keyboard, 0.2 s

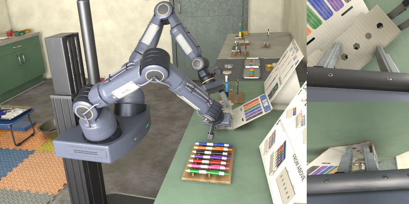R 247 623 1339, 29 64 71, -93 0 38, 20. L 263 572 1426, 34 82 -46, -83 3 -56, 70. Base. Camera 640, -3 34 94, 100 8 0

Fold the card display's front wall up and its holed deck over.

R> d3 r9 s18 i1 x20 L> d1
